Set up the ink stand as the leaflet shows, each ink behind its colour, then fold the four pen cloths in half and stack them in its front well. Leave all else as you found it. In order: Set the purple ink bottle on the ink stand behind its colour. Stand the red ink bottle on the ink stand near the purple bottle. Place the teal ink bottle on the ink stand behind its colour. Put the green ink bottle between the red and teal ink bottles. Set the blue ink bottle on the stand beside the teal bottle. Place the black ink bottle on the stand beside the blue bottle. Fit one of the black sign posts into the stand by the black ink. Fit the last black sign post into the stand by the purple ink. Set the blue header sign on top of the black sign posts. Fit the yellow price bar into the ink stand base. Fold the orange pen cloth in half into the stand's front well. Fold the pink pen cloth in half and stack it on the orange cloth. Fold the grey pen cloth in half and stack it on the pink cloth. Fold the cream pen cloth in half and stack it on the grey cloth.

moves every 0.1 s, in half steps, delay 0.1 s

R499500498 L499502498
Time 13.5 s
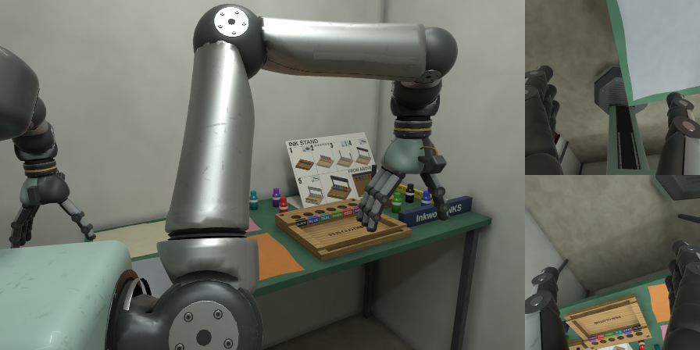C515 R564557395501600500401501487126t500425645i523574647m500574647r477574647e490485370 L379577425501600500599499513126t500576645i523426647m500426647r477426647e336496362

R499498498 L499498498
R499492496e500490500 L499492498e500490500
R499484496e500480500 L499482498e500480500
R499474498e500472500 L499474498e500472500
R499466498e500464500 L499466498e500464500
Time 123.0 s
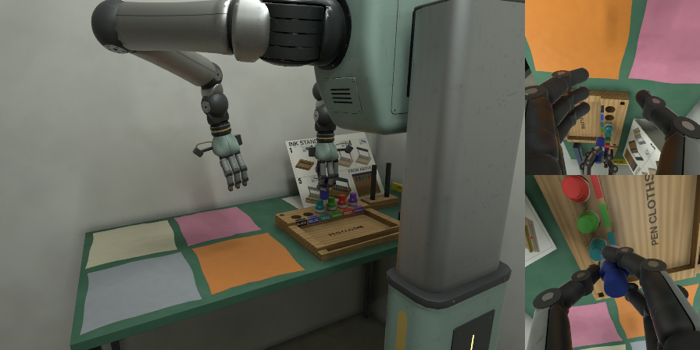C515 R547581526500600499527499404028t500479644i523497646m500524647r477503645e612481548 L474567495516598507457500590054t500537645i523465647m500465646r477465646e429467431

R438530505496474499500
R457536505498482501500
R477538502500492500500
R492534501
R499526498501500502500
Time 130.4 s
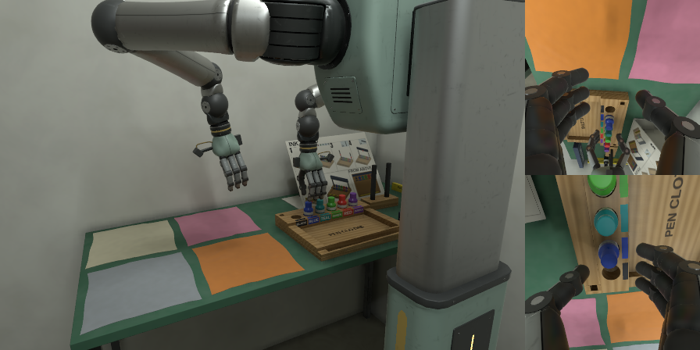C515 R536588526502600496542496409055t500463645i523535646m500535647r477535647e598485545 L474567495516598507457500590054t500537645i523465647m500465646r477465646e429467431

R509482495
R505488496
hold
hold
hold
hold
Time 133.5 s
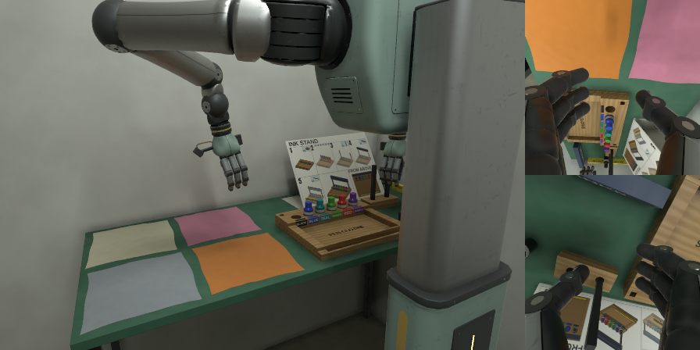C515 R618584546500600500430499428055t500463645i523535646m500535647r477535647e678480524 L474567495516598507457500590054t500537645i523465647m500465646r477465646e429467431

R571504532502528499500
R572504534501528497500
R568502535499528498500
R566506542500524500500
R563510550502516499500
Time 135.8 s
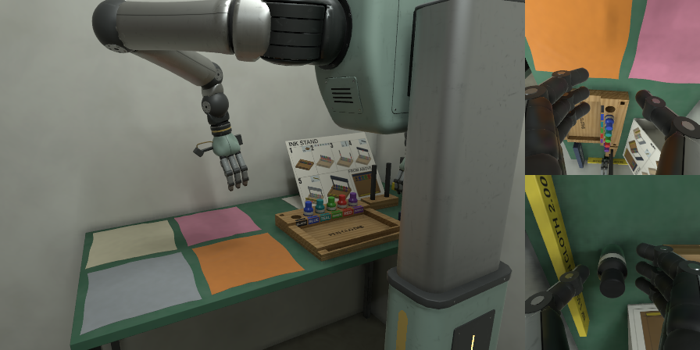C515 R648607581500600500410500457055t500463645i523535646m500535647r477535647e672487529 L474567495516598507457500590054t500537645i523465647m500465646r477465646e429467431

R499500498
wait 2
R502500499t500504500i500497500m500496500r500497500
R503500501t500505500i500495500m500495500r500495500
Rt500505500m500495500
R502500499t500505500i500495500m500494500r500495500
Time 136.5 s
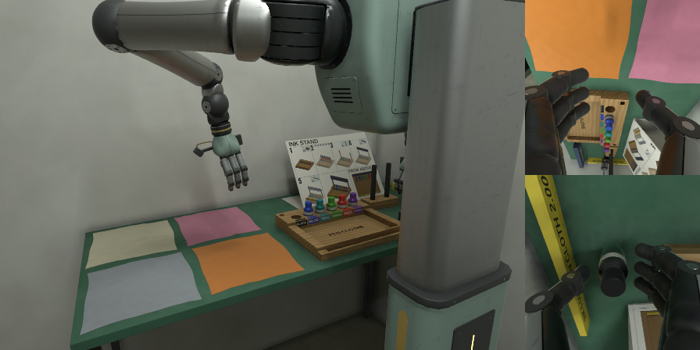C515 R648607581500600500410500457049t500466645i523533647m500532647r477532647e672487529 L474567495516598507457500590054t500537645i523465647m500465646r477465646e429467431

Rt500506500i500495500m500494500r500495500
Rt500506500i500495500m500494500r500495500
Rt500506500i500495500m500494500r500495500
Rt500506500i500495500m500494500r500495500
Rt500506500i500495500m500494500r500495500
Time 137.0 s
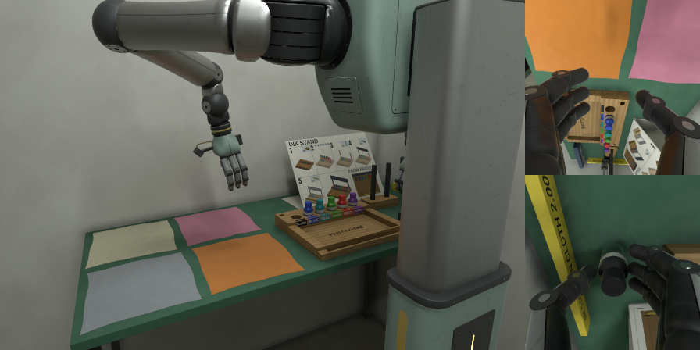C515 R648607581500600500410500457034t500473645i523526646m500525647r477526647e672487529 L474567495516598507457500590054t500537645i523465647m500465646r477465646e429467431

Rt500506499i500495500m500494499r500495500
Rt500501499i500495500m500499499r500495500
Ri500495500r500495500
Ri500495500r500495500
Ri500495500r500495500
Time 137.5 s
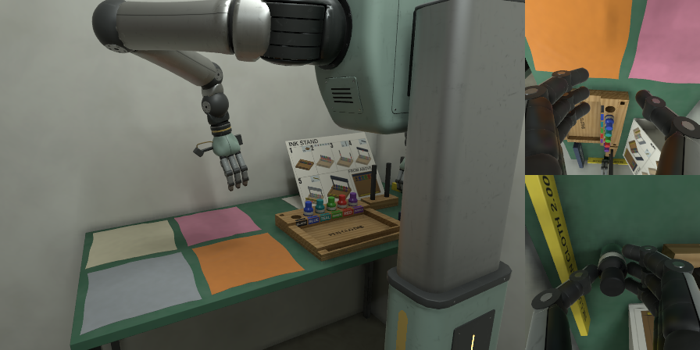C515 R648607581500600500410500457031t500475645i523519647m500524647r477519647e672487529 L474567495516598507457500590054t500537645i523465647m500465646r477465646e429467431

Ri500495500m500499500r500495500
Ri500495500r500495500
Rt500501500i500495500r500495500
Rt500500501i500495500r500495500
Ri500495500r500495500
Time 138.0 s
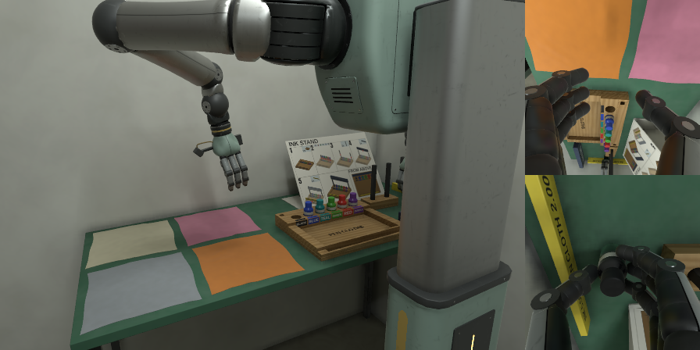C515 R648607581500600500410500457032t500475645i523512647m500524647r477512647e672487529 L474567495516598507457500590054t500537645i523465647m500465646r477465646e429467431

Ri500495500r500495500
Rt500501500i500500499r500495500
Rt500504498i500498499m500498499r500499499
Rt500509498i500497499m500496499r500498499
Rt500510497i500495499m500495499
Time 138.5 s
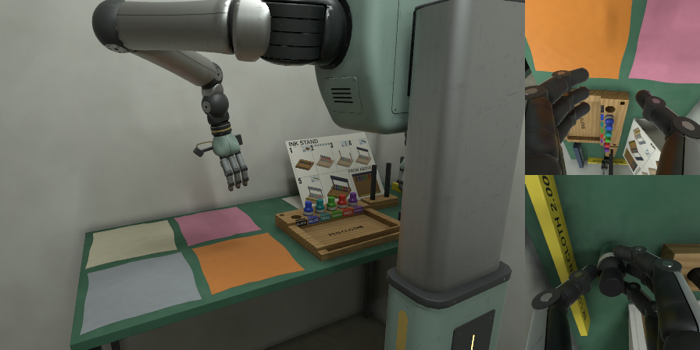C515 R648607581500600500410500457031t500475645i523510647m500523647r477506646e672487529 L474567495516598507457500590054t500537645i523465647m500465646r477465646e429467431

Rt500511497i500494498m500494499r500497499
Rt500511496i500493497m500492498r500497498
hold
Ri500492497m500490497r500498499
Rt500511497
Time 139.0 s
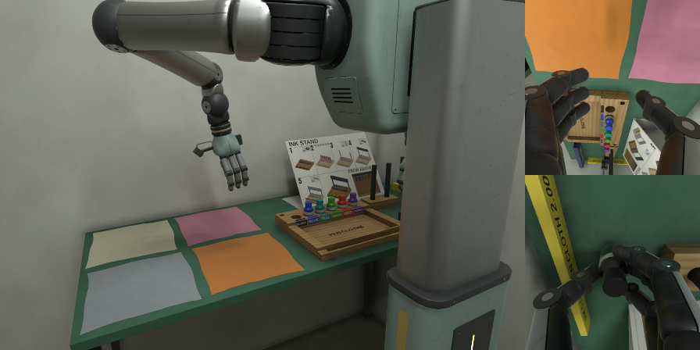C515 R648607581500600500410500457028t500478644i523509647m500524647r477503644e672487529 L474567495516598507457500590054t500537645i523465647m500465646r477465646e429467431

hold
Rr500499500
Rt500512496
R499498498i500492497m500489497
R501488496r500499500
R501476496t500513496
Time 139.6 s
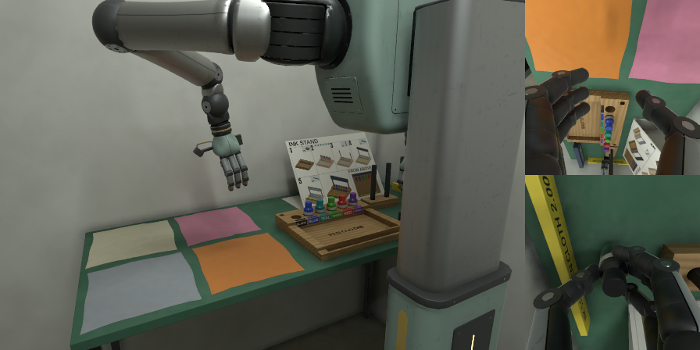C515 R648607581500600500410500457028t500478645i523509647m500523647r477502644e672487529 L474567495516598507457500590054t500537645i523465647m500465646r477465646e429467431

R502460493
R502448489t500514495m500488496r500499499
R507444472t500515495i500491496m500487496r500498499
R511448454
R515456441t500514495
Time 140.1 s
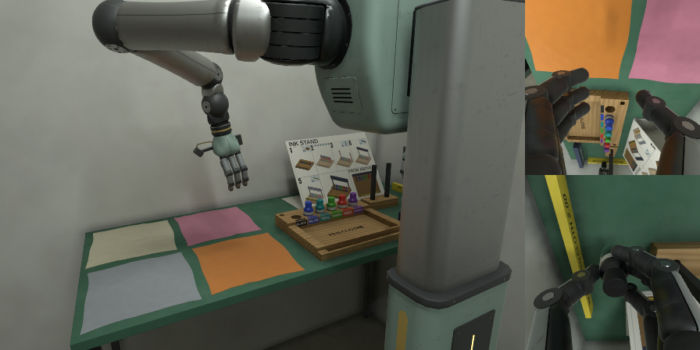C515 R649594576500600500410500457028t500478645i523508646m500524647r477501644e679482524 L474567496516598507457500590054t500537645i523465647m500465646r477465646e429467431

R512464434500498500500
R497470433500496500500
R476474439500492500500
R456482448498486501500
R440488458498484501500
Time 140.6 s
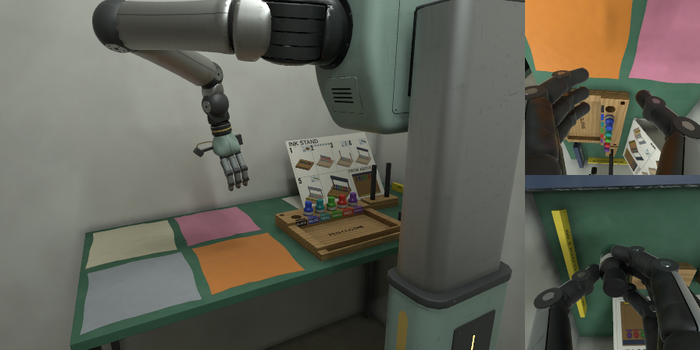C515 R647585560500600501412500453028t500478645i523508646m500524647r477500643e690479511 L474567495516598507457500590054t500537645i523465647m500465646r477465646e429467431

R433492462500484500500
R431494463500484500500
R431492463498482501500e476494534
R431492463498482501500
R432492465500484500500
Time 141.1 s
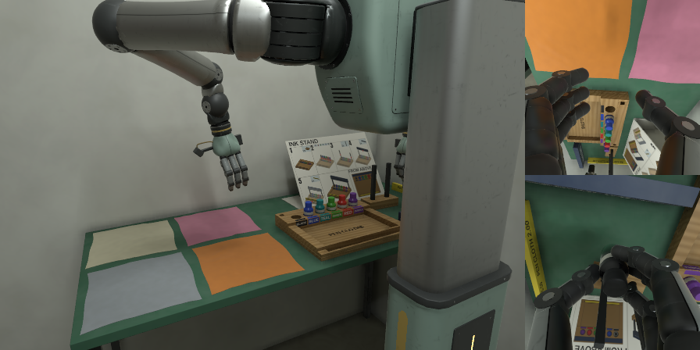C515 R629582550500600500421500439028t500478645i523508646m500524647r477500643e686479516 L474567495516598507457500590054t500537645i523465647m500465646r477465646e429467431

R433494462500484500500
R432492465498480501500
R433494467498478501500
R432496471501476502500
R434498475501472502500
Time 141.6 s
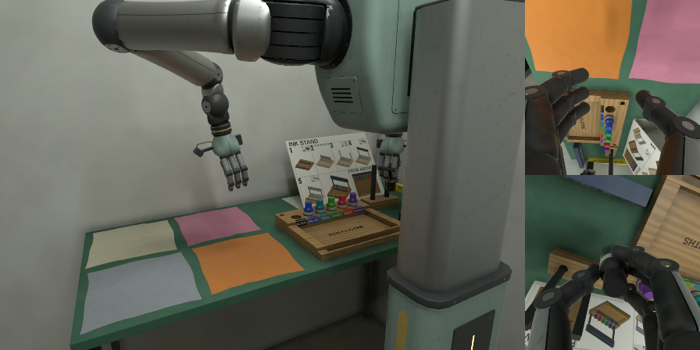C515 R610581541500600500433500425028t500478645i523508646m500524647r477500643e676479527 L474567495516598507457500590054t500537645i523465647m500465646r477465646e429467431

R434500477500470500500
R434500477500470500500e433498543
R434498477500470500500e429496540
R434498477500470500500e428498536
R432500478501470502500
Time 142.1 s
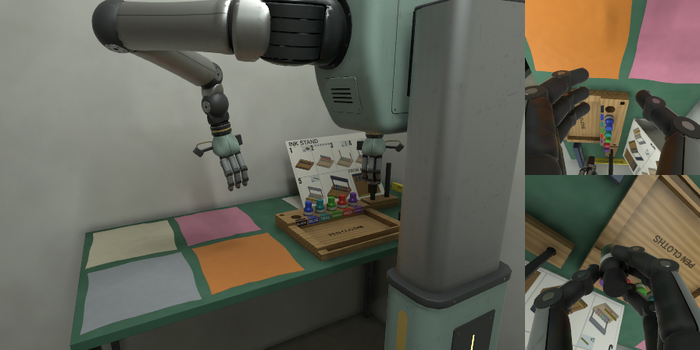C515 R591580535500600500457500410028t500478645i523508646m500524647r477500643e659479538 L474567495516598507457500590054t500537645i523465647m500465646r477465646e429467431

R434500477501470502500
R432500478500470500500
R435500479500470500500
R432500478500470500500i500493497m500486495
R432500478500470500500e423498515
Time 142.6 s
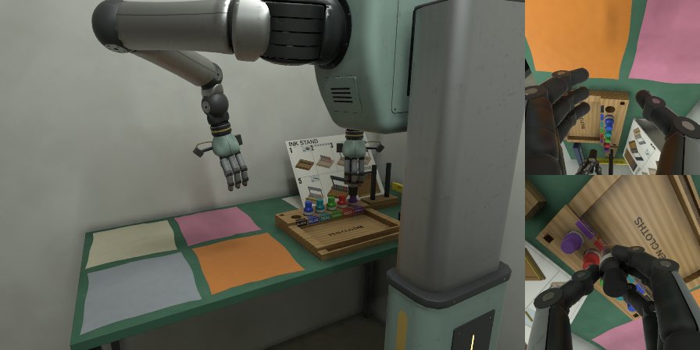C515 R572580529500600500485500401028t500478645i523508646m500524647r477500643e639481546 L474567495516598507457500590054t500537645i523465647m500465646r477465646e429467431

R434498477501470502500e423488511
R434498477501470502500e420474508
R434500477500470500500e416478503
R433500479500470500500e423488498
R433504484498472501500e428498494
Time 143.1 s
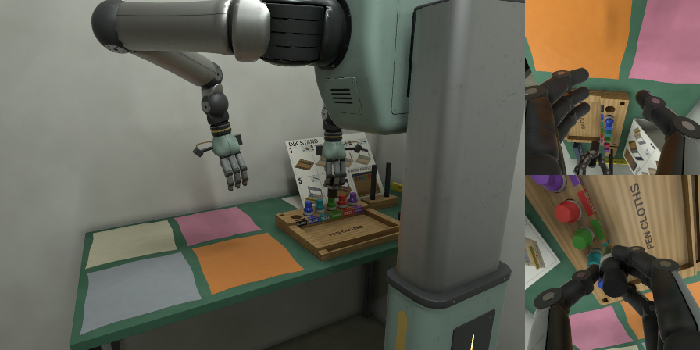C515 R553580523500600500514500401028t500478645i523508646m500524647r477500643e616477548 L474567495516598507457500590054t500537645i523465647m500465646r477465646e429467431

R431508486498474501500
R430514493498478501500
R429518498497480499500
R430524502496482499500
R433528503496484499500
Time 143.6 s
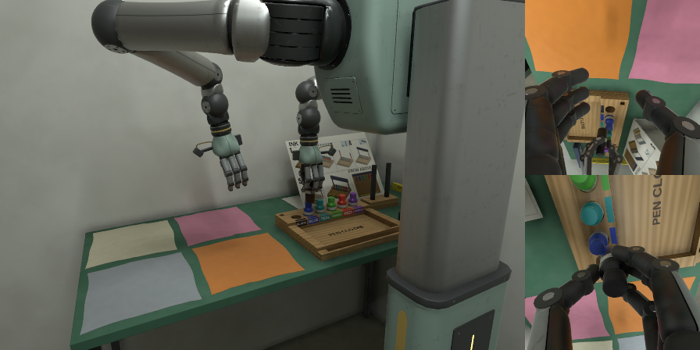C515 R533583521501600498536497407028t500478645i523508646m500524647r477500643e596479545 L474567495516598507457500590054t500537645i523465647m500465646r477465646e429467431

R454534502498488501500
R474540499
R491534499501498502500
R499526498
R502514499
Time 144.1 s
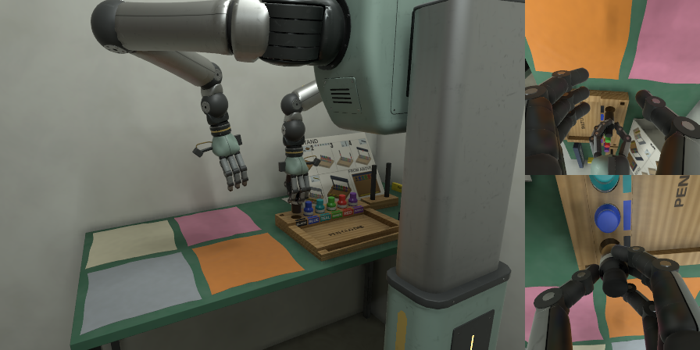C515 R523592521502600496543496410028t500478645i523508646m500524647r477500643e585485541 L474567495516598507457500590054t500537645i523465647m500465646r477465646e429467431

hold
hold
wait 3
R504500501
hold
hold
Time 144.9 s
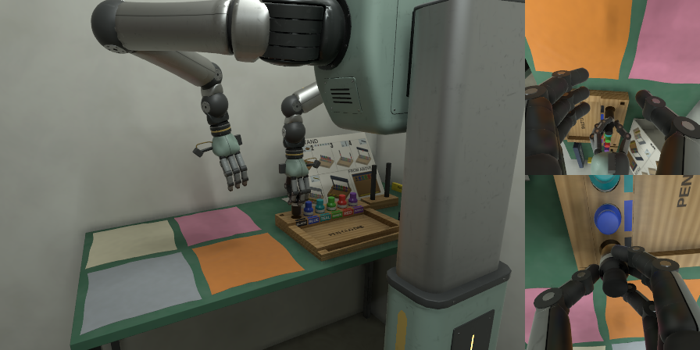C515 R524593521501600496543496410028t500478645i523508646m500524647r477500643e585486541 L474567495516598507457500590054t500537645i523465647m500465646r477465646e429467431

hold
R502504499
R503508501502500499500
R503512501
R500512500
R499512498
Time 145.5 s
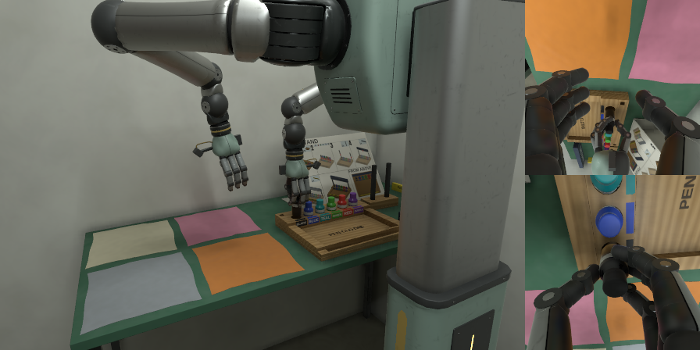C515 R524594522502600497543496410028t500478645i523508646m500524647r477500643e584487540 L474567495516598507457500590054t500537645i523465647m500465646r477465646e429467431

R501512497
R502512499
R502512499
R502512499
R504512499
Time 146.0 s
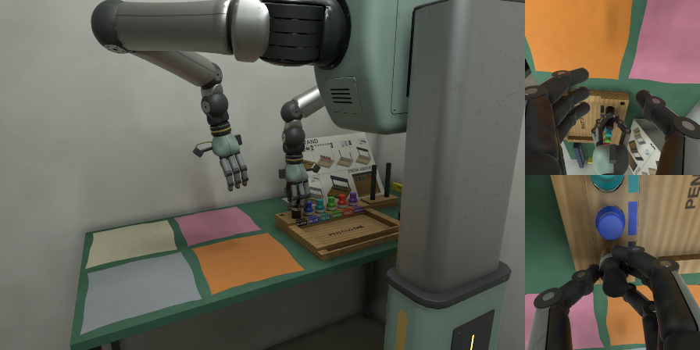C515 R523598522502600497543496410028t500478645i523508646m500524647r477500643e584489540 L474567495516598507457500590054t500537645i523465647m500465646r477465646e429467431

R504512499
R504512499
R502510499
R502510499
R502512499
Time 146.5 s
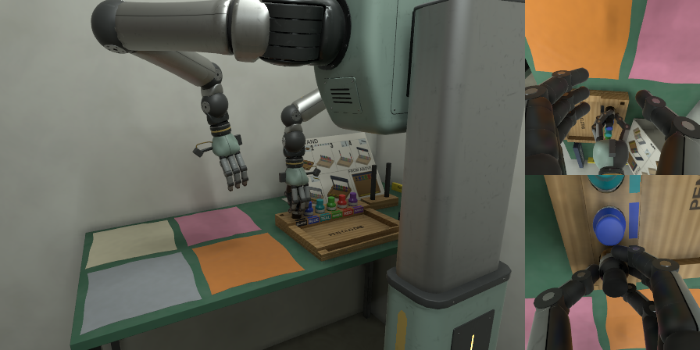C515 R524601522502600497543496410028t500478645i523508646m500524647r477500643e583491539 L474567495516598507457500590054t500537645i523465647m500465646r477465646e429467431

R502512499
R502512499
R501508497
hold
hold
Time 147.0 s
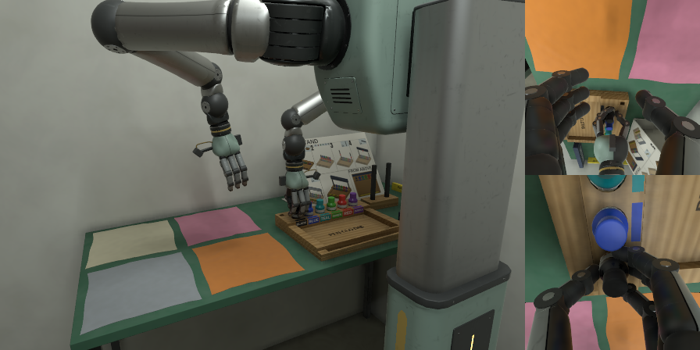C515 R524603522502600497543496410028t500478645i523508646m500524647r477500643e583493539 L474567495516598507457500590054t500537645i523465647m500465646r477465646e429467431

R502502499t500512496
Rt500505498i500497499m500494498
Rt500499500i500501500m500501500
Rr500501500
Ri500501500m500501500
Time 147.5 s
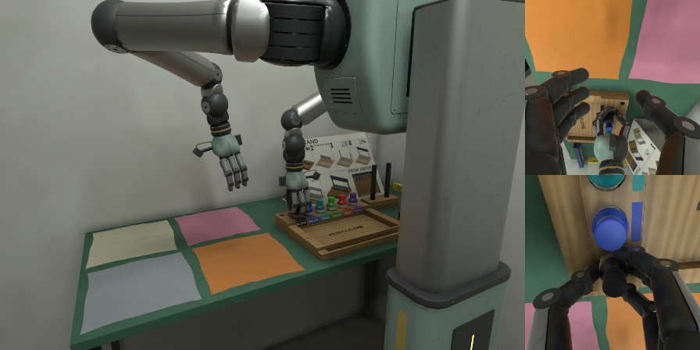C515 R523604522502600497543496410030t500477645i523509647m500525647r477500643e583493539 L474567495516598507457500590054t500537645i523465647m500465646r477465646e429467431

Rt500499500i500501500r500502500
Rt500498500i500502500m500502500r500503501
Rt500494500i500507499m500505500r500510501
Rt500491500i500516499m500510500r500521502
Rt500489500i500519499m500511500r500532502
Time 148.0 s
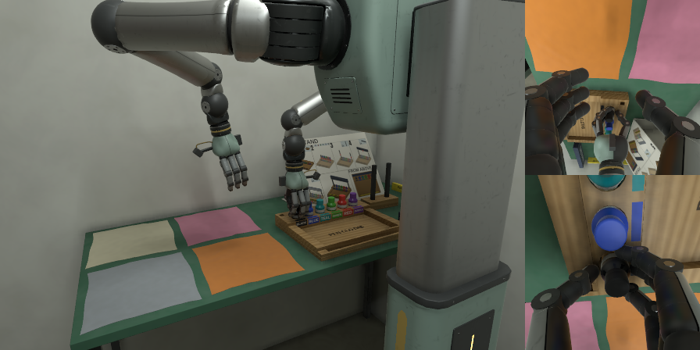C515 R523604522502600497543496410037t500474645i523513646m500529647r477505644e583493539 L474567495516598507457500590054t500537645i523465647m500465646r477465646e429467431

Rt500489500i500521500m500510500r500528502
Rt500493500i500512500m500505500r500517501
Rt500497500i500506501m500501500r500506501
Rt500501500i500501501m500498500
hold
Ri500499500m500497500
Rm500497500
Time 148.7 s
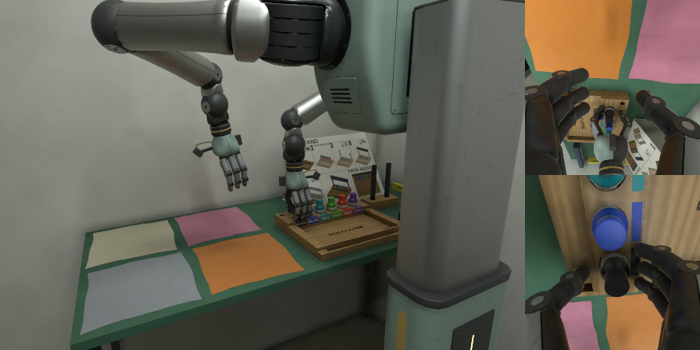C515 R523604522502600497543496410055t500464645i523533647m500537647r477534647e583493539 L474567495516598507457500590054t500537645i523465647m500465646r477465646e429467431

Rm500496500
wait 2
R502500499
R502496499
R502490499
R502482499
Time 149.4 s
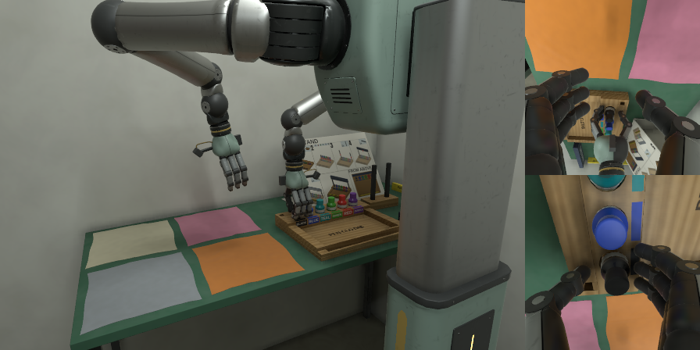C515 R523603522502600497543496410051t500465645i523533647m500533647r477533647e583493539 L474567495516598507457500590054t500537645i523465647m500465646r477465646e429467431

R502474499
R504466499
R504462499
R504460499
R504460501
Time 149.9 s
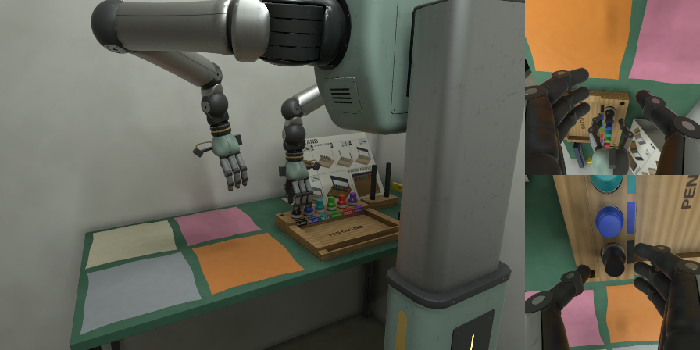C515 R524594522501600497543497410051t500465645i523533647m500533647r477533647e584488540 L474567495516598507457500590054t500537645i523465647m500465646r477465646e429467431

R507464502
R507470502
R505480502
R504486499
R502492499
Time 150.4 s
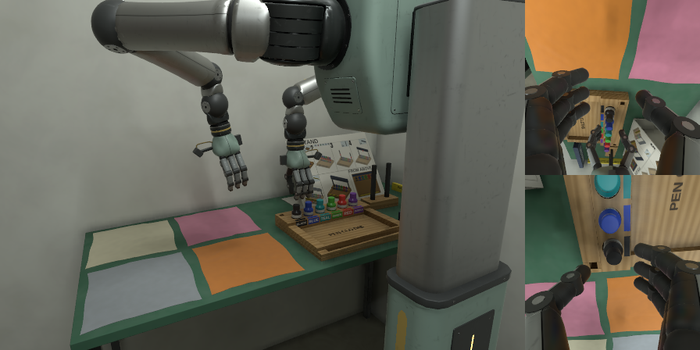C515 R525586522502600497543496410051t500465645i523533647m500533647r477533647e587482542 L474567495516598507457500590054t500537645i523465647m500465646r477465646e429467431

R502498499
hold
hold
R512498504t500503500i500497500m500497500r500497500
R525492510t500505500i500495500m500495500r500495500
R541486519500502500500t500505500r500495500
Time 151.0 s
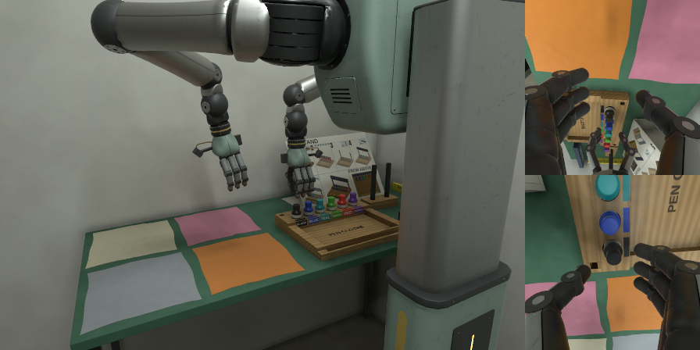C515 R526584523502600497543496410049t500465645i523532647m500532647r477532647e588481542 L474567495516598507457500590054t500537645i523465647m500465646r477465646e429467431

R553482523t500503500i500499500m500498500r500498500
R565478528500502500500t500508498i500496499m500495499r500496499
R571474532t500502500i500499500m500498500r500499500
R574472535503502501500m500499500
R574472535m500501500
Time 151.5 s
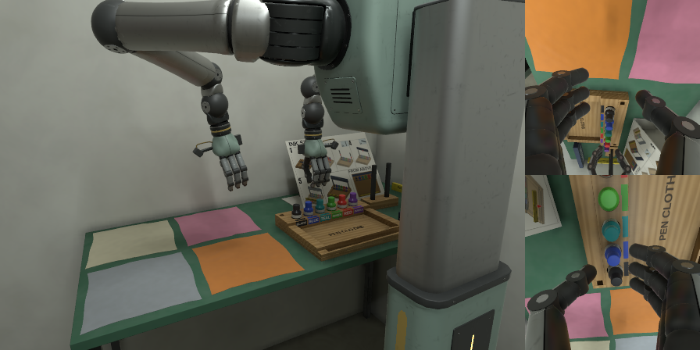C515 R542578531501600497541497409037t500472644i523528646m500527647r477528646e604477547 L474567495516598507457500590054t500537645i523465647m500465646r477465646e429467431

R574474535500502500500
R574474535500502500500e578474499
R572474534500502500500e577474496
R572474534502502499500e576478492
R575480537502502499500e576486487
